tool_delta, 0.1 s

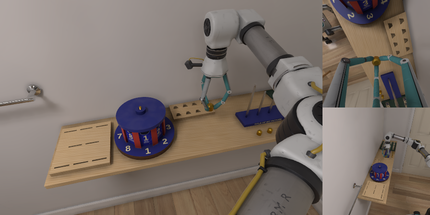R 151 466 557, 0 100 1, 64 -1 77, 21, tips 0 -16 198, 14 9 199, -15 10 199. Base. Camera 592, -4 64 77, 100 7 0

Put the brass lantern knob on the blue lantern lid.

R558444478500500463485t500518494i476487490m524485489 B500500500
